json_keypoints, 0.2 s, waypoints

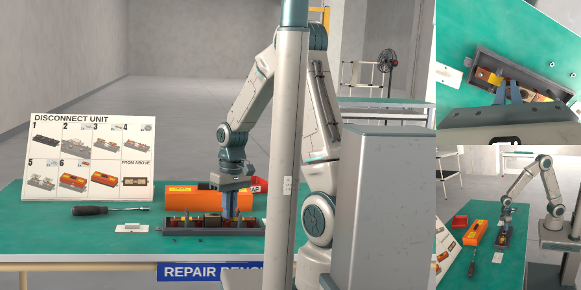R 429 167 901, 0 0 -100, -50 87 0, 9. Base. Camera -860 358 1339, 98 -12 -18, -11 -99 4
{"arm": {"points": [429.4, 166.3, 1021.2, 436.5, 154.1, 901.2, 422.1, 179.2, 901.2]}, "base": [0.0, 0.0, 0.000]}

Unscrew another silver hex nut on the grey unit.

{"arm": {"points": [431.2, 164.0, 1021.1, 438.9, 158.1, 901.1, 423.1, 170.5, 901.1]}, "base": [0.1, 0.0, 0.000]}
